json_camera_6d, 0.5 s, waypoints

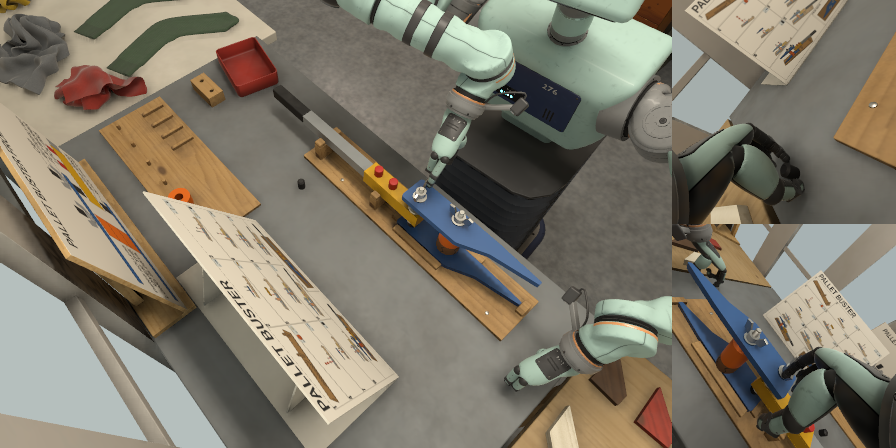R 191 -97 826, 1 50 87, -63 68 -38, 34, tips 13 8 105, 14 74 105, 5 36 62. L 316 259 772, 3 47 88, 89 -41 19, 15, tips 12 -20 104, 13 -59 105, 6 -37 62. Base. Camera 1669, -1 -49 -87
{"right": {"position": [0.191, -0.097, 0.826], "rotation": [0.780, 0.539, -0.318, -0.626, 0.679, -0.383], "gripper": 0.034, "thumb": [0.013, 0.008, 0.105], "index": [0.014, 0.074, 0.105], "middle": [0.005, 0.036, 0.062]}, "left": {"position": [0.316, 0.259, 0.772], "rotation": [-0.449, -0.780, 0.435, 0.893, -0.410, 0.187], "gripper": 0.015, "thumb": [0.012, -0.020, 0.104], "index": [0.013, -0.059, 0.105], "middle": [0.006, -0.037, 0.062]}, "base": [0.000, 0.000, 0.000]}

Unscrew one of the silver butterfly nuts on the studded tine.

{"right": {"position": [0.153, -0.078, 0.816], "rotation": [0.779, 0.541, -0.317, -0.627, 0.681, -0.378], "gripper": 0.032, "thumb": [0.013, 0.008, 0.105], "index": [0.013, 0.069, 0.105], "middle": [0.005, 0.036, 0.062]}, "left": {"position": [0.315, 0.258, 0.773], "rotation": [-0.449, -0.780, 0.436, 0.893, -0.410, 0.186], "gripper": 0.015, "thumb": [0.013, -0.019, 0.104], "index": [0.013, -0.059, 0.105], "middle": [0.006, -0.036, 0.062]}, "base": [0.000, 0.000, 0.000]}
